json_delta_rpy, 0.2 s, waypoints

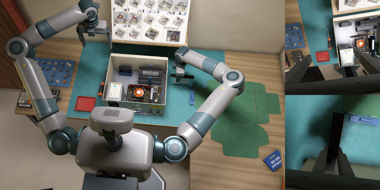R 642 -272 928, 0 0 -100, -100 0 0, 26. L 598 180 1269, 0 0 -100, 0 -100 0, 128. Base. Camera -242 -151 2401, 45 5 -89, 10 -100 -1

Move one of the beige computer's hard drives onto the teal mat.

{"right": {"rotation": {"roll": 0.1, "pitch": -0.2, "yaw": 0.0}, "grip": 0.29}, "left": {"position": {"x": -0.1, "y": 0.9, "z": -0.1}, "rotation": {"roll": 0.0, "pitch": -0.1, "yaw": 0.0}}, "base": {"forward": -0.5, "left": 0.0, "turn_left": 0.0}}
